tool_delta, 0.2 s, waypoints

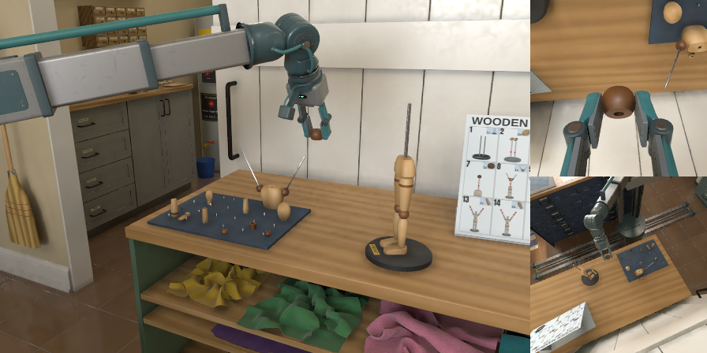R 110 211 1003, 23 87 43, -86 -2 50, 30. Base. Camera 474, 0 30 95, 100 2 0

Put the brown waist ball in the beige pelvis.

R479443467497500495470 B500500500
